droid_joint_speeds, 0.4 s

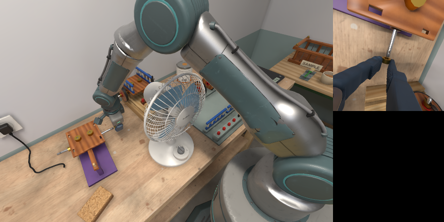R joints -12 46 95 -20 25 135, 675 106 68, 28 -8 -96, 92 -26 29, 17. Torso joints 273. Base. Camera 135 322 658, 49 -52 -70, -75 -66 -4

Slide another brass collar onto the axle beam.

[-0.04, 0.02, -0.05, 0.00, 0.04, 0.03, 0.86, 0.000, 0.000, 0.000, 0.000]
